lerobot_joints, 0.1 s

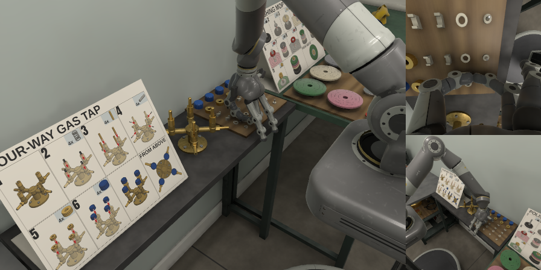R joints -5 49 -35 110 -123 -43 -43, 525 -208 16, 0 0 -100, -99 10 0, 0, tips 0 -12 157, 30 106 170, 0 7 160, -30 106 171. Torso joints 754. Base. Camera 8 666 727, 49 -62 -61, -79 -62 0
{"j1.pos": -4.8, "j2.pos": 48.8, "j3.pos": -35.5, "j4.pos": 109.6, "j5.pos": -122.8, "j6.pos": -42.9, "j7.pos": -43.2, "grip.pos": 0, "thumb_x.pos": 0.0, "thumb_y.pos": -12.0, "thumb_z.pos": 157.3, "index_x.pos": 30.3, "index_y.pos": 105.7, "index_z.pos": 170.3, "middle_x.pos": 0.0, "middle_y.pos": 7.5, "middle_z.pos": 159.5, "ring_x.pos": -30.3, "ring_y.pos": 105.9, "ring_z.pos": 170.7, "t1.pos": 754.3, "forward.pos": 0.0, "left.pos": 0.0, "turn_left.pos": 0.0}

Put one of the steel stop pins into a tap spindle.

{"j1.pos": -5.3, "j2.pos": 48.0, "j3.pos": -36.2, "j4.pos": 109.8, "j5.pos": -123.3, "j6.pos": -43.8, "j7.pos": -42.4, "grip.pos": 0, "thumb_x.pos": 0.0, "thumb_y.pos": -9.6, "thumb_z.pos": 155.9, "index_x.pos": 30.3, "index_y.pos": 100.3, "index_z.pos": 173.3, "middle_x.pos": 0.0, "middle_y.pos": 2.7, "middle_z.pos": 157.1, "ring_x.pos": -30.3, "ring_y.pos": 101.1, "ring_z.pos": 173.6, "t1.pos": 754.4, "forward.pos": -0.1, "left.pos": 0.0, "turn_left.pos": 0.0}
